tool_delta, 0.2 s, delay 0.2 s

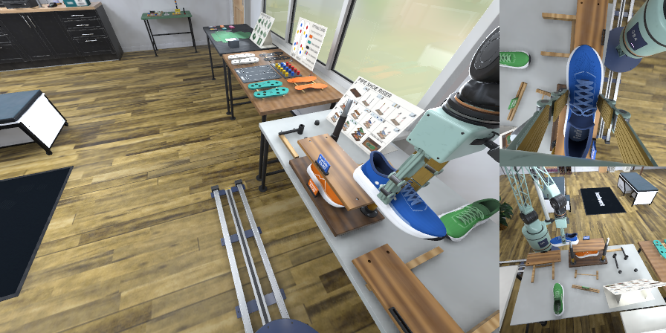R 416 427 294, 3 100 -3, -95 2 -30, 77. Base. Head 37 48. Camera 731, 0 74 67, 100 0 0

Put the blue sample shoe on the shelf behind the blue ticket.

R395497513499497501491 B500500500 E500500
